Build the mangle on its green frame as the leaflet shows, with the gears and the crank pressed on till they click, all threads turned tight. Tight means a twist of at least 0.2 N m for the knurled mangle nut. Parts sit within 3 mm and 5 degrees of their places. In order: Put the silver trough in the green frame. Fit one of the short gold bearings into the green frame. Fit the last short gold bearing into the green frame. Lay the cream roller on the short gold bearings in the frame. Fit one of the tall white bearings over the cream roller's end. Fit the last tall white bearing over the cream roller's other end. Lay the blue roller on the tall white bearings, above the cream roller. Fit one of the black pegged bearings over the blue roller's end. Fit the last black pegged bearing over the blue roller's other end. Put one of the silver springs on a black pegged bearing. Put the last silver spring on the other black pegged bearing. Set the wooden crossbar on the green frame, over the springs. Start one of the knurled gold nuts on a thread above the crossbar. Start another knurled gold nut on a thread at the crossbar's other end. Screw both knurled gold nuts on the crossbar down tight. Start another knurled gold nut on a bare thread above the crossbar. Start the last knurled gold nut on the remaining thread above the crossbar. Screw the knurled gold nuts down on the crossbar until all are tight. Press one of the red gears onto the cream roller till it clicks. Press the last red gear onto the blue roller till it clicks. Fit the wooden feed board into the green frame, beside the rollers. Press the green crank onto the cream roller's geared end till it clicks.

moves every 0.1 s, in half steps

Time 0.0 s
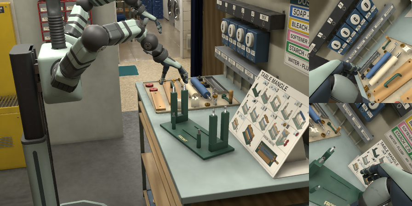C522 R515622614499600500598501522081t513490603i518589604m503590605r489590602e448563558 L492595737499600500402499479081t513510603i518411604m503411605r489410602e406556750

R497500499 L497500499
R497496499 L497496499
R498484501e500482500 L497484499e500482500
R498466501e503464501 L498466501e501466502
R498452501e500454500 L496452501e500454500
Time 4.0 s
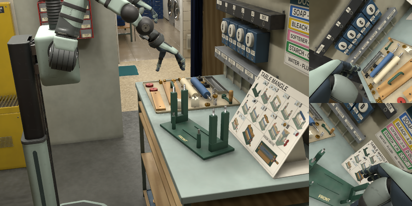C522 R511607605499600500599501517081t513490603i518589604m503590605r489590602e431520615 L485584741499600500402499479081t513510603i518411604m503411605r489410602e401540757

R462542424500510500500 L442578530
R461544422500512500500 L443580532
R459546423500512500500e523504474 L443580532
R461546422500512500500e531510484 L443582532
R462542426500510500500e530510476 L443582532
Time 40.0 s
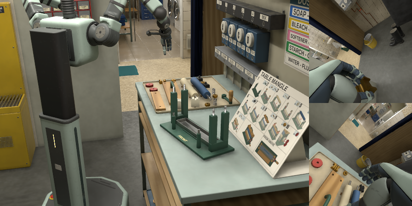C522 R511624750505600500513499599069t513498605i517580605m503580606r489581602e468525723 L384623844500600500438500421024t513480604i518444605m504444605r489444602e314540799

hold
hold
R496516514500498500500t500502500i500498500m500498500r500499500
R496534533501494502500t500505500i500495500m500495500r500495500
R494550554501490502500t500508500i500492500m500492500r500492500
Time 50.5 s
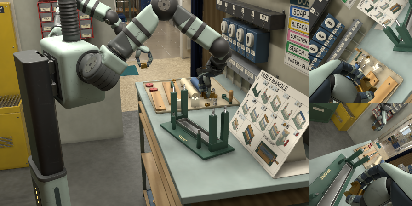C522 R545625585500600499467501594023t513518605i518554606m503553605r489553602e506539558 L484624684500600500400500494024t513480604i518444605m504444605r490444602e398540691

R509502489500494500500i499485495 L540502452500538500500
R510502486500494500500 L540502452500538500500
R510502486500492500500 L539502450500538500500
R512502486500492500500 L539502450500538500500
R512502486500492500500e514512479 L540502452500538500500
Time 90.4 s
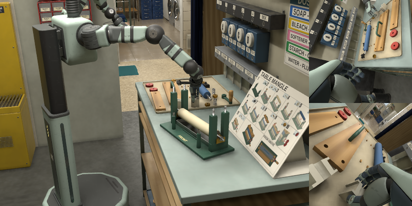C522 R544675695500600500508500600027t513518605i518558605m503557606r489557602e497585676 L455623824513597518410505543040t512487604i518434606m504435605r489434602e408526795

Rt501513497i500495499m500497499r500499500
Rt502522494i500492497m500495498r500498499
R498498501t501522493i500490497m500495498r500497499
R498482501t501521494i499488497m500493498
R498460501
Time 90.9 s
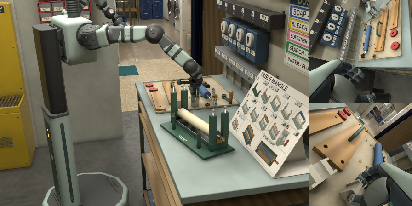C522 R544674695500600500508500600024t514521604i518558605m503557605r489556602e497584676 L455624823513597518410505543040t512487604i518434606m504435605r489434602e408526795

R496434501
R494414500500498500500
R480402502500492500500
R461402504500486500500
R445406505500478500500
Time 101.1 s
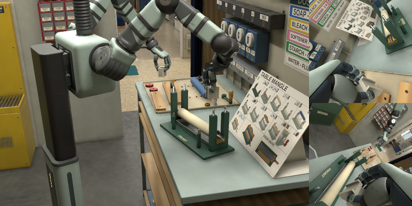C522 R549619581500600500463500593024t513520604i518557605m504557605r490556602e510535564 L502632697500600500411500545024t514480604i518444606m503444605r489445602e446532687

L428438531500524500500
L437448528500520500500
L452460521501516502500
L471476513499510503500
hold
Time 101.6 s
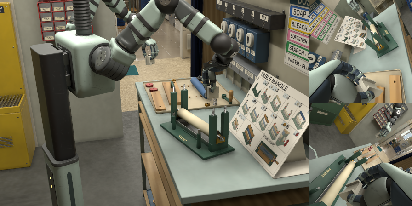C522 R548619581500600500463500593024t513520604i518557605m504557605r490556602e510535564 L488619703500600500420500559024t514480604i518444606m503444605r489445602e433526689

L496500501
Lt498478493
hold
B499497500
B496489500
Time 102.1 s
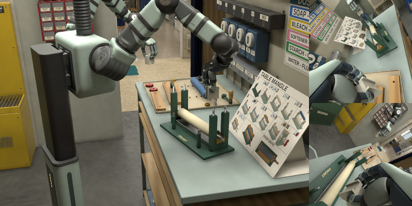C522 R548619581500600500463500593024t513520604i518557605m504557605r490556602e510535564 L488619703499600499420500560024t512480604i518444605m503444605r489444602e433526689

B492476500
L500498492502500499500 B487464500
B484455499
B481448499
B480445500
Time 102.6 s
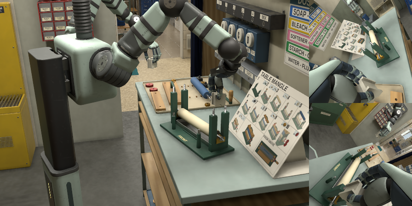C522 R552619560500600500463500593024t513520604i518557605m504557605r490556602e514535543 L492619682499600500420500560024t512480604i518444605m503444605r489444602e437526668

B481446500
L498502501 B482449500
B484455500
B487465500
B492477499
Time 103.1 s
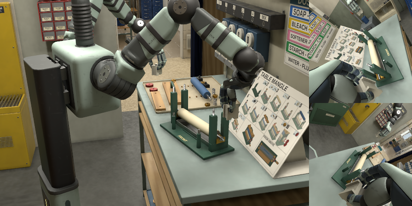C522 R557619534500600501463499593024t513520604i518557605m504557605r490556602e519535517 L497619657499600500420499560024t512480604i518444605m503444605r489444602e442526642

B496489499
hold
Rt501520494m500493497
hold
hold
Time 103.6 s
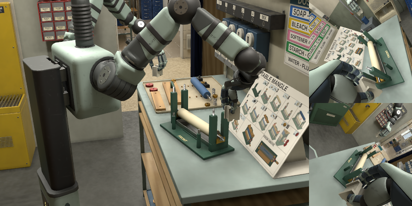C522 R558619531500600500463500593024t513520604i518557605m503556605r490556602e520535514 L497619654499600499420500560024t512480604i518444605m503444605r489444602e443526639

hold
Lt501478493r501505498
hold
hold
hold
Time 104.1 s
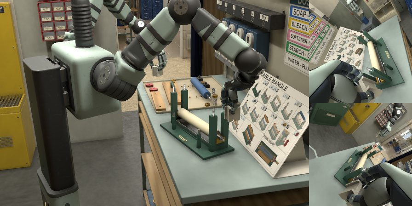C522 R558619530500600500463500593024t513520604i518557605m503556605r490556602e520535514 L498619653499600500420500560024t513480604i518444605m503444605r490445602e443526639

R496502520500498500500 L508502493500506500500
R494506548500494500500 L522504485500514500500t500478493r500503499
R494508575500492500500 L536508481500524500500
R493510592500490500500 L543510476500528500500
R493508600499490498500 L548510473499530498500
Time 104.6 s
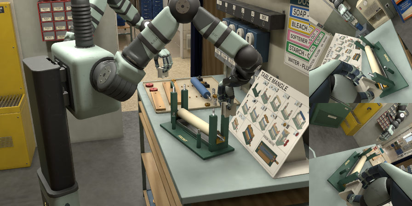C522 R557620545500600500458500591024t513520604i518557605m503556605r490556602e520535522 L505620649499600500430500571024t513480604i518444605m503444605r489444602e448529641

R492508601499490498500 L551510469499532498500
R490510602500490500500 L549510468499534498500
R491510599502490499500 L547510471499532498500
R493510584502492499500 L540510475500526500500
R494514563500494500500 L530514480500520500500
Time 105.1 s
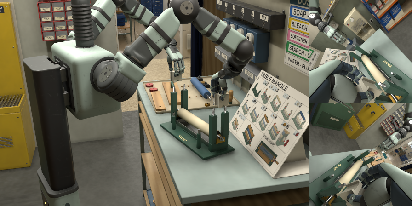C522 R556623571500600500450500587024t513520604i518557605m503556605r490556602e521538535 L518623642499600499453500588024t513480604i518444605m503444605r489444602e459538643

R494526535500496500500 L517526486499512498500
R496538514 L506540494
R497544503 L499544498
R497540499 L497540499
R497524499 L497524499
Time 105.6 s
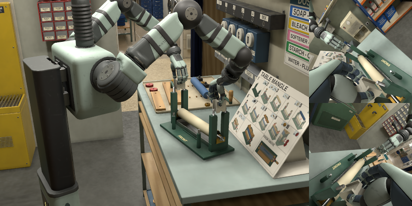C522 R555632576500600500448500586024t513520604i518557605m503556605r490556602e524544540 L521632640500600499458501591024t513480604i518444605m503444605r489444602e464544645

hold
R497500499
L496500499
R499500498
R501500496500498500500 L498502501501502502500
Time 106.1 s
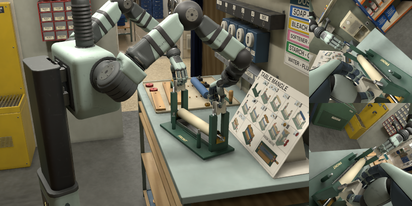C522 R555633576500600500448500586024t513520604i518557605m503556605r490556602e524544540 L520633640500600499458501591024t513480604i518444605m503444605r489444602e465545645

R500502494 L496502501501502504500
R500506494 L496506499
R499510496t499520494 L496510499
R497514499 L496514499
R497516499 L497516499
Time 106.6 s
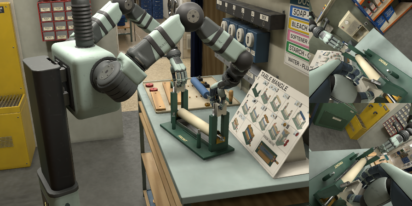C522 R555635575500600500448500585024t513520604i518557605m503556605r490556602e525545540 L520635641498600499459500591024t513480604i518444605m503444605r489444602e465546645

R497522499 L497522499
R497530499 L497530499
R497534499 L497534499
R497534499 L497536499
R497532499 L496536499
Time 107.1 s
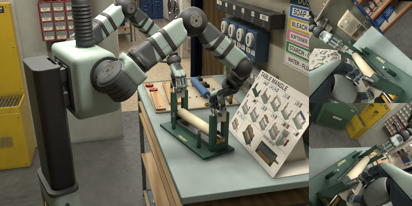C522 R555642575500600500448500585024t513520604i518557605m503556605r490556602e528550542 L520642641498600499458500591024t513480604i518444606m503444605r489444602e468550646

R497530499 L496532499
R497518499 L496520499
hold
hold
hold
hold
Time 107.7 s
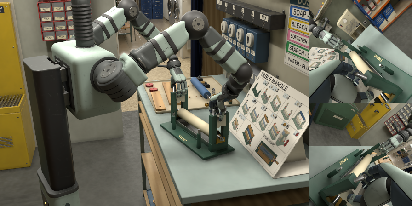C522 R555646575500600500448500585024t513520604i518557605m503556605r490556602e529552542 L520646641498600499458500591024t513480604i518444606m503444605r489444602e470552646

Rm500506500r500506500
Rm500505499r501506500
Rt500520494r502506500
Ri499488497m500505500r501506500
Rt501518495i499487497m500507501r500506500
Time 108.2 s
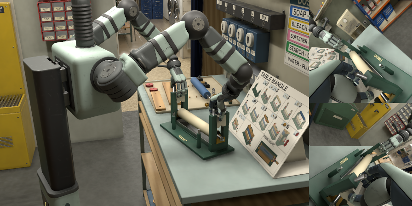C522 R556646574500600500448500585026t512522604i518559605m503562604r491563602e529552542 L520646641498600499458500591024t513480604i517444606m503444605r489444602e470552646

Rr499505500
Ri500486496m500503500
Lm501505499
hold
hold
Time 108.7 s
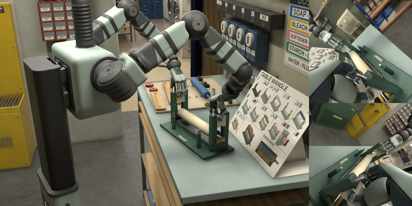C522 R556646574500600500448500585028t512522604i518559605m503567604r490568602e529552542 L520646641498600499458500591024t513480604i518444606m504444606r489444602e470552646

Lm500495499r500494500
Lm499496499r501494500
Lm499496499r502495500
Lm499494500r501494500
Lt502480494m500493501r499494500
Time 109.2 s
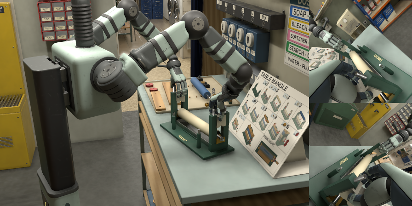C522 R555646575500600500448500585029t513522604i518558605m503567604r490568602e529552542 L520646641498600499458500591026t511479604i517443606m503438605r491437602e470552646

Lr499494500
Lr499497500
hold
hold
R494500500507498487500t500511497i500491497 L496500495507502489500t501488497i500509498
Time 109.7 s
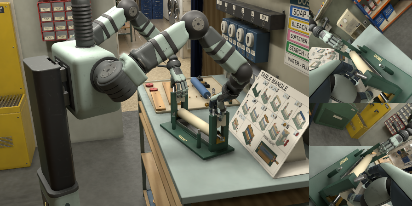C522 R556646575501600500448500585029t513522604i518558605m503567604r490568602e529552542 L520646641499600500458500591029t512479604i517443606m503433606r489432602e470552646

R492500500513498475500 L494500494514502477500
R491500499516500470500i500491498 L492498494518500469500
R492500496516500470500 L492500496517500467500
R492502496515500468500 L492500496516502470500
R493502498515500468500t500510498 L492500496516502470500t500490498
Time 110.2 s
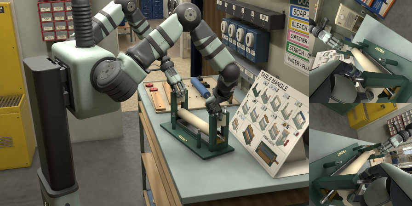C522 R555646575528595514448503586030t513521604i518558605m503567604r490568602e523546545 L520646640525596513458498591029t512480604i518443606m503433606r489432602e468545640

R492500496513500469500 L491500497518500469500
R492500496514500471500 L491502499518500469500
R492502496516500470500 L493502498516500470500
R493504498516498470500 L493504498516500470500
R495504497516498470500 L491504499518500469500
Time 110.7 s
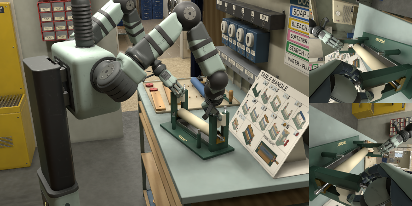C522 R555646575552581527449505586030t513520605i518558605m503567604r490568602e523545544 L519646640551582526458497591030t512480605i518443606m503433606r489432602e468544639

R495504497516500470500 L491504499518500471500
R493508498515500468500 L493508498516500472500
R495514497514500471500 L494516500514500472500
R497530497507500483500 L494530500511500482500
R497544499502500493500 L494544502
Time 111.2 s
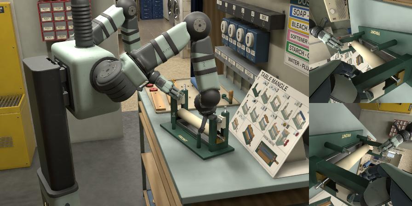C522 R554650574568565535450506586030t513521605i518558605m503567604r490568602e531552538 L519650640567566535457496590029t512479604i518442606m503433606r489432602e469551646

R497548499e523548507 L496548501
R497542499e519542507 L496544501
R497530499 L494534502
R497518499 L494522500
R498510501
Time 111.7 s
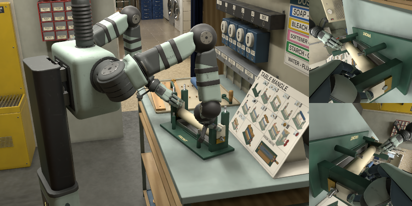C522 R554658574568564535450506586030t513521605i518558605m503567604r490568602e535562538 L519658640567565535457496590029t511479604i518442606m503433606r489432602e472560650

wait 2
L498504501
hold
Rt500508498i500494498 Lt501493499i500508499
Rt500503500i500498500 Lt500498500i500503500
Rt500499500i500501500 Lt500501500i500499500
Rm500501500r500501500 Lm500499500r500499500
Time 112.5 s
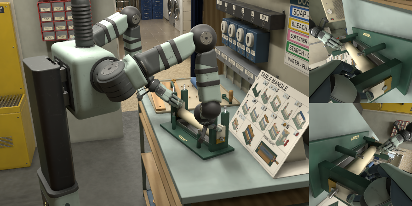C522 R554658574568564535450506586031t513520605i518559605m503567604r490568602e535562538 L519658640567565535457496590030t511480605i518441607m503433606r489432602e472560650

Rt500499500i500501500m500502500r500502500 Lt500501500m500498500r500498500
Ri500501500m500502500r500502500 Li500499500m500498500
Rt500497500i500503500m500504500r500504500 Lt500503500i500497500m500496500r500496500
R497500499t500497500i500503500m500503500r500503500 Lt501506500i500494499m500496500r500496500
Rm500501500r500501500 Li500494499m500498500r500497500
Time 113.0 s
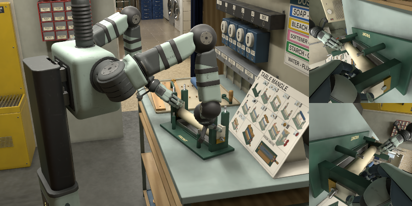C522 R554658574568564535450506586037t513517605i518562605m503571604r490572602e535562538 L519659640567566535457495590038t511483605i518437606m503429606r489428602e472560650

Rt500496500i500504500r500499500 Li500497499m500501500r500499500
R497498499m500498501r500498500 L497496499t501502500r500502500
R492478494m500498501r499497500 L491478497i500501500m500503500
R485456492499500503500i499501500m500497501r499497500e480448483 L485454492499500503500r500503500
R476432489495500510500r500497500e458412480 L477430488493500511500m500503500r500503500
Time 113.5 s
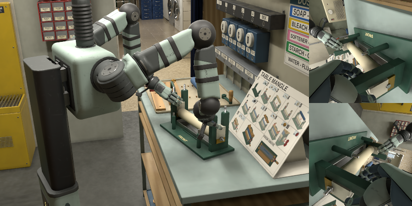C522 R553654574568565535450506586042t513513605i518566605m503569605r489569602e533557537 L517654639566566535457496590042t512487605i518434605m503431606r489429602e470555648

R471416486489500520500m500497500r500497500 L474414485489500520500m500503500r500503500
R471412486486500529500m500497500 L474410485486500528500r500503500
R475418487483502533500 L474416491482500531500r500503500
R486430490485508532500 L465428509480494531500
R500440492486516529500 L452440527482488531500e449450470
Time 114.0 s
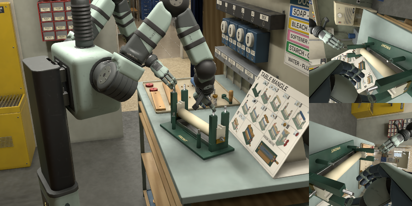C522 R546632570550583524451504587040t513513605i517566605m503566606r490566602e512532538 L509632637548584526456497590040t512487605i518434605m503434606r489434602e457531632

R514458498492526521500 L438462549484480524500
R525476501496532514500 L428480564487474519500
R530488503497534511500 L419490571488472514500
R533490504497536509500 L414492568490472514500
R532490503499536509500 L408494560490472514500
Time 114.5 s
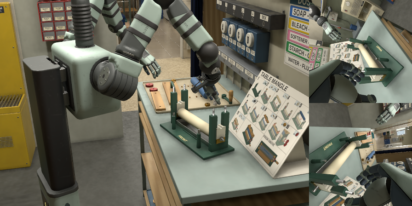C522 R553625569542591507476504597040t513513605i517566605m503565606r490566602e504527542 L489626653527594523438499578040t512487605i518434605m503434606r489434602e443525636

R529490499500534508500 L403494553489472512500
R523492499500526506500 L404494547489472512500e466494511
R515496502499518504500 L410494541489474512500e494500502
R508500500501510502500 L428496531492480509500e511504503
L448498520494486506500e513506507
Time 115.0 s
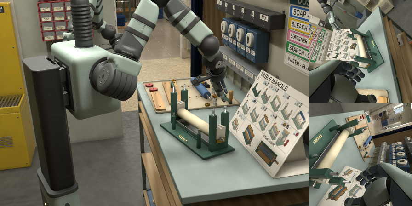C522 R558624570537593498497503600040t513513605i517566605m503565606r490566602e502527544 L466624665513598518421499561040t512487605i518434605m503434606r489434602e436523639

R499502498 L472500511497492503500e509504503
L489500504
hold
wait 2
L499502498
R499502496
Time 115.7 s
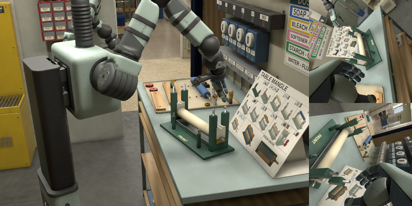C522 R559624570537593498498503600040t513513605i517566605m503565606r490566602e502527544 L462623667511598517419499558040t512487605i518434605m503434606r489434602e437524640

L501502496
hold
hold
hold
hold
B501503500
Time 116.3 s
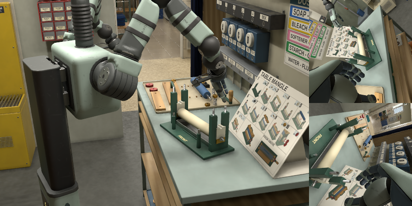C522 R559624569537593498498503600040t513513605i517566605m503565606r490566602e502527544 L463624666511598517419499558040t512487605i518434605m503434606r489434602e437524640

B503508500
B506515500
B508521500
B510527500
B512533500
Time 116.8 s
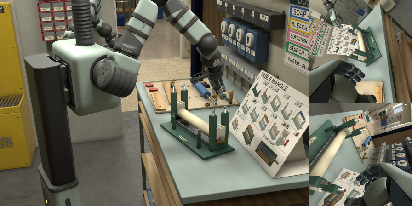C522 R558624577537593498498503600040t513513605i517566605m503565606r490566602e501527553 L462623674511598517419499558040t512487605i518434605m503434606r489434602e436524649

B514538499
B516542499
B517547500
B519552500
B521555500
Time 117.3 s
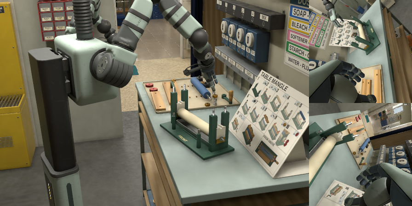C522 R554624600537593498498503600040t513513605i517566605m503565606r490566602e496527578 L458623697511598517419499559040t512487605i518434605m503434606r489434602e432524674

R496500501 B522558500
L498502501 B522561500
B523564499
B524565499
B525566499
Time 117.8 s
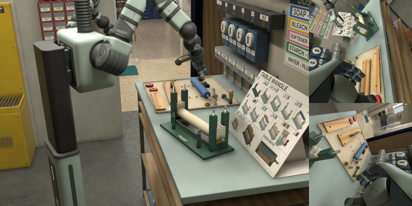C522 R547624637537593498498503600040t513513605i517566605m503565606r490566602e490527612 L451624735511598517419499559040t512487605i518434605m503434606r489434602e426524709

B525566500
B525567500
B524566500
B524565499
B523563499
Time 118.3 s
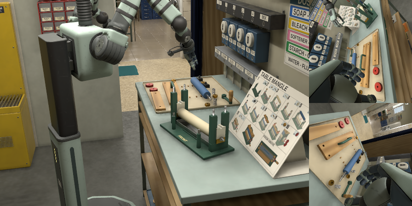C522 R541624675537593498498503600040t513513605i517566605m503565606r490566602e484527649 L445624772511598517419499559040t512487605i518434605m503434606r489434602e420524746

B523560500
B521557500
B520554500
B519550499
B517545500
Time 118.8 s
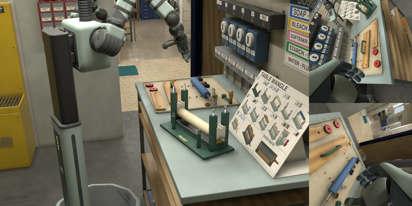C522 R535624707537593498498503600040t513513605i517566605m503565606r490566602e479527681 L440624804511598517419499559040t512487605i518434605m503434606r489434602e415524778

B515541500
B513536500
B511530499
B509525500
B507519500
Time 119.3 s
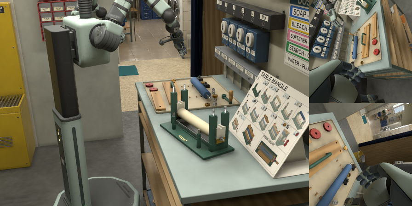C522 R532624726537593498498503600040t513513605i517566605m503565606r490566602e476527700 L437624823511598517419499559040t512487605i518434605m503434606r489434602e411524797

B505513500
B503506500
hold
hold
hold
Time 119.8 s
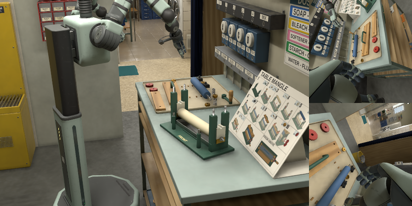C522 R532624729537593498498503600040t513513605i517566605m503565606r490566602e475527704 L437624827511598517419499559040t512487605i518434605m503434606r489434602e411524800

hold
hold
R503508503501508502500t500498500i500502500m500502500r500502500
R510514505501516504500t500495500i500505500m500506500r500506500
R516522510504524505500t500494500i500506500m500506500r500506500
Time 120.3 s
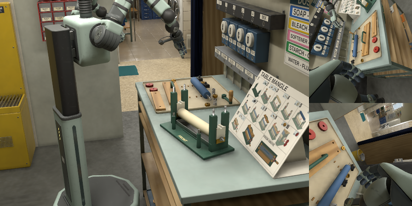C522 R533625730536593496504503600044t513511605i517568605m503568606r489568602e476528705 L437624827511598517419499559040t512487605i518434605m503434606r489434602e411524800

R521526514504530507500
R522528516505534509500
R522530516505534509500m500501500
R524530516504534507500
R524530516502536508500
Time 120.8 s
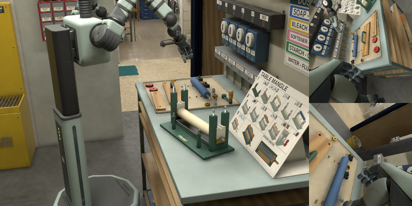C522 R539632734526596490533500594052t513507605i517572605m503572605r489572602e479533712 L437624827511598517419499559040t512487605i518434605m503434606r489434602e411524800

R524528516505536509500e510518520
R524528516505534509500e516516505
R524530516504534507500e517518507
R524530516506536506500e514524517
R524530516506536506500
